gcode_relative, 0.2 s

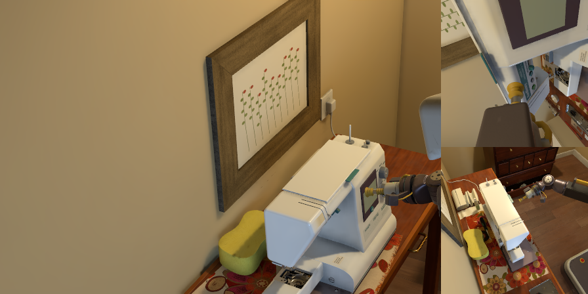R 651 616 277, -3 94 -34, -3 -34 -94, 40. Camera -758 54 1312, 70 49 -51, 54 -84 -7

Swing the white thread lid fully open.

G91 G1 X1.7 Y22.2 Z2.7
